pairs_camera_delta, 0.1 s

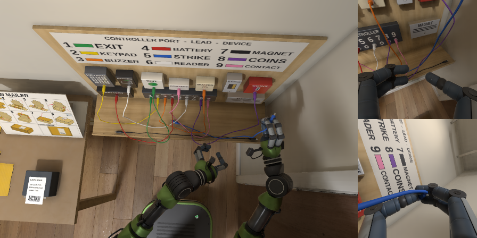R 287 -5 835, -18 -86 -49, 12 47 -87, 0, tips 0 -7 126, 12 4 127, -12 12 131. L 141 125 1072, 35 -62 71, 88 47 -2, 29, tips 0 23 129, 12 -23 130, -12 -23 130. Base. Camera 1268, -2 -22 -98

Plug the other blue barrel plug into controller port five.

R: position x=+0 y=-13 z=-52 rotation rx=+7.7 ry=+7.9 rz=+2.2 thumb thumb_x=+0 thumb_y=+10 thumb_z=-7 index index_x=+0 index_y=-4 index_z=-3 middle middle_x=+0 middle_y=-14 middle_z=-7 | L: position x=+27 y=+9 z=+1 rotation rx=-0.6 ry=+2.0 rz=-0.4 grip=+1 thumb thumb_x=+0 thumb_y=+1 thumb_z=+1 index index_x=+0 index_y=+0 index_z=+1 middle middle_x=+0 middle_y=+0 middle_z=+1 | base forward=+0 left=+0 turn_left=+0.0
